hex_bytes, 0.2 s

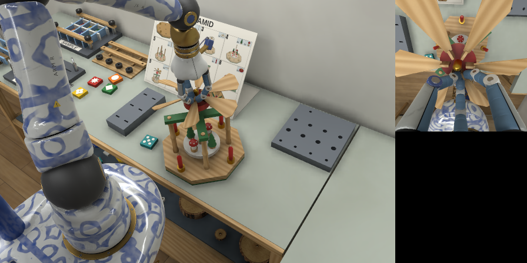R -61 625 721, 0 100 3, 43 3 -90, 2, tips 0 -6 146, 11 7 146, -8 3 146. Base. Camera 879, -6 72 69, 100 8 0

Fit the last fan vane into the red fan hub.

800800800800800800F8A8007C881083F8238167C4816816800800800
